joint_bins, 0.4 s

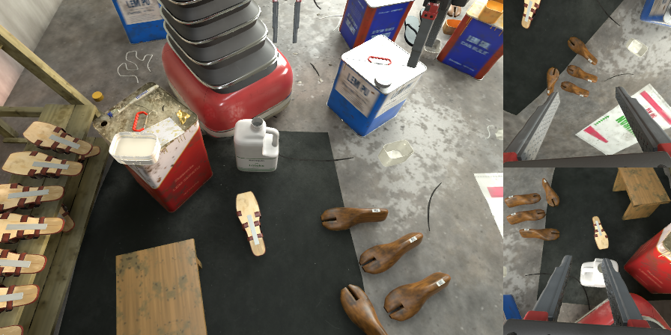R joints -88 -3 16 23 -1 -36 -57, 387 -15 560, 52 -38 -76, -60 -80 0, 42. L joints 21 19 -19 6 -21 -25 30, 696 86 680, 18 -3 -98, -27 96 -8, 80. Torso joints 617. Camera 912 -485 1102, -40 27 -88, 57 82 -1

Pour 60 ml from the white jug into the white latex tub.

127 128 128 128 127 128 128 134 128 128 128 128 129 128 128 255 128
